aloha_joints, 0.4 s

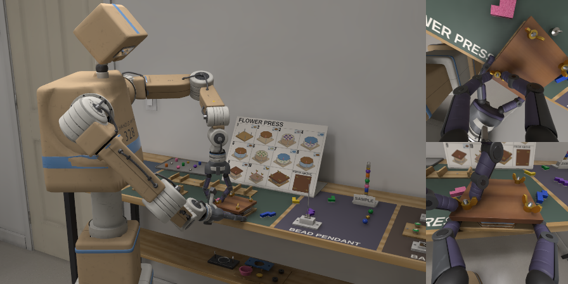R joints 44 3 -108 69 24 -18 148, 406 133 11, 55 75 -37, 81 -59 -1, 118, tips 0 -67 146, 0 67 147. L joints 94 15 -116 96 -65 1 -6, 369 158 60, -1 0 -100, 100 6 -1, 16, tips 0 16 146, 0 -16 146. Torso joints 593. Base. Camera 337 -1414 692, 1 97 -26, 100 -1 -1
[1.638, 0.258, -2.020, 1.683, -1.136, 0.019, -0.098, 0.12, 0.000, 0.016, 0.146, 0.000, -0.016, 0.146, 0.765, 0.056, -1.885, 1.205, 0.411, -0.317, 2.582, 0.93, 0.000, -0.067, 0.146, 0.000, 0.067, 0.147, 0.593, 0.000, 0.000, 0.000]

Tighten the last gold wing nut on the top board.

[1.690, 0.330, -1.938, 1.707, -1.230, 0.064, 0.193, 0.14, 0.000, 0.017, 0.145, 0.000, -0.017, 0.147, 0.769, 0.056, -1.889, 1.200, 0.407, -0.304, 2.577, 0.81, 0.000, -0.046, 0.149, 0.000, 0.033, 0.150, 0.593, 0.000, 0.000, 0.000]
